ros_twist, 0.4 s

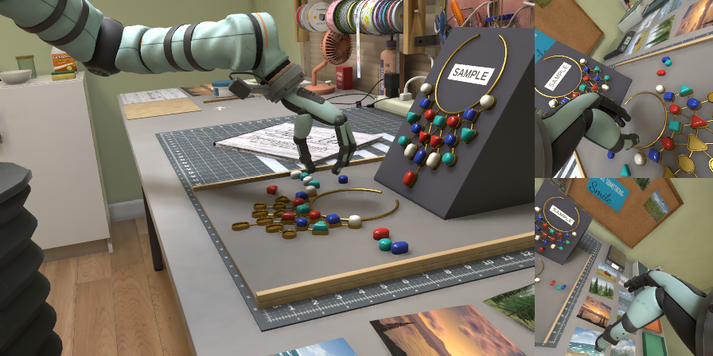R 464 56 325, 0 0 -100, 100 0 0, 81, tips 13 -10 103, 18 89 104, 3 90 105. L 477 345 65, 0 -1 -100, -99 12 0, 23, tips 13 -21 104, 18 -57 105, 3 -57 105. Camera 485 -395 286, -11 95 -30, 99 10 -7

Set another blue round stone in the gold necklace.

right_twist: {linear: {x: 0.000, y: 0.000, z: 0.000}, angular: {x: 0.00, y: 0.00, z: 0.00}}
right_gripper: {position: 0.081}
right_thumb: {thumb_x: 0.000, thumb_y: 0.000, thumb_z: 0.000}
right_index: {index_x: 0.000, index_y: 0.000, index_z: 0.000}
right_middle: {middle_x: 0.000, middle_y: 0.000, middle_z: 0.000}
left_twist: {linear: {x: 0.055, y: 0.170, z: -0.022}, angular: {x: 0.00, y: -0.01, z: 0.56}}
left_gripper: {position: 0.023}
left_thumb: {thumb_x: 0.000, thumb_y: 0.000, thumb_z: 0.000}
left_index: {index_x: 0.000, index_y: 0.000, index_z: 0.000}
left_middle: {middle_x: 0.000, middle_y: 0.000, middle_z: 0.000}
